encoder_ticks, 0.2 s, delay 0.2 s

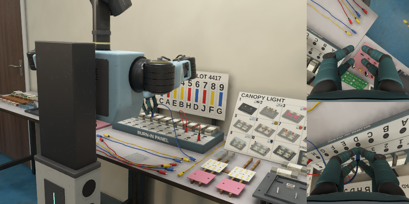R joints 92 -7 -98 70 82 -85 7, 485 94 144, 20 -8 -98, 34 94 -1, 0, tips 19 -5 130, 19 5 132, -19 7 131, -19 -9 132. L joints 87 84 -76 115 106 -105 -21, 363 350 234, -17 -12 -98, -57 82 0, 16, tips 19 16 131, 19 -16 131, -19 -16 131, -19 16 131. Torso joints 702. Base. Camera -658 -723 504, 80 56 -22, 58 -82 3
3094,1972,934,2842,2987,1084,2131,0,19,-5,130,19,5,132,-19,7,131,-19,-9,132,3038,2999,1186,3353,3249,854,1806,16,19,16,131,19,-16,131,-19,-16,131,-19,16,131,702,0,0,2048

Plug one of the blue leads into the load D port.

3080,1942,915,2856,2971,1072,2175,0,19,19,115,19,-32,104,-19,-27,105,-19,29,105,3038,2999,1186,3352,3249,854,1806,16,19,16,132,19,-16,131,-19,-17,131,-19,17,131,702,0,0,2048
